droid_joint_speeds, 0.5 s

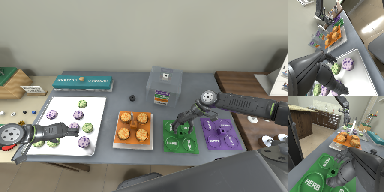R joints 31 73 -67 105 117 -56 -57, 301 -254 59, -45 14 -88, 30 95 0, 53, tips 12 6 104, 20 72 106, 6 72 105, -9 34 55, -18 34 49. L joints 68 79 -102 113 107 -32 -69, 390 272 88, 14 2 -99, -17 99 0, 74, tips 12 4 104, 20 -82 105, 5 -82 105, -8 -34 55, -17 -33 50. Torso joints 834. Base. Camera 124 -18 655, 58 -14 -80, -24 -97 0

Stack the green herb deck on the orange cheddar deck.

[0.00, 0.00, 0.00, 0.00, 0.00, 0.00, 0.00, 0.34, 0.000, 0.000, 0.000, 0.000, 0.000, 0.000, 0.000, 0.000, 0.000, 0.000, 0.000, 0.000, 0.000, 0.000, 0.000, -0.15, -0.06, 0.03, -0.61, 0.68, -0.11, -0.78, 0.09, 0.000, 0.000, 0.000, 0.000, 0.000, 0.000, 0.000, 0.000, 0.000, 0.000, 0.000, 0.000, 0.000, 0.000, 0.000, 0.001, 0.000, 0.000, 0.000]
